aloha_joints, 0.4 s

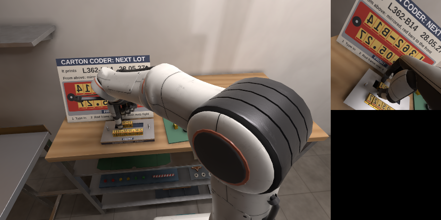R joints -37 9 106 -39 49 38, 546 319 46, -11 0 -99, 99 4 -11, 12, tips 26 37 178, 30 78 177, 9 62 105, -14 57 94, -31 56 87. Torso joints 381. Base. Camera 24 152 593, 73 -5 -68, -7 -100 0
[-0.652, 0.149, 1.849, -0.673, 0.863, 0.659, 0.09, 0.026, 0.037, 0.178, 0.030, 0.078, 0.177, 0.009, 0.062, 0.105, -0.014, 0.057, 0.094, -0.031, 0.056, 0.087, 0.381, 0.000, 0.000, 0.000]

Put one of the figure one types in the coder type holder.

[-0.652, 0.149, 1.848, -0.674, 0.863, 0.658, 0.17, 0.035, 0.026, 0.176, 0.030, 0.079, 0.177, 0.009, 0.061, 0.106, -0.014, 0.057, 0.094, -0.031, 0.055, 0.087, 0.381, 0.000, 0.000, 0.000]
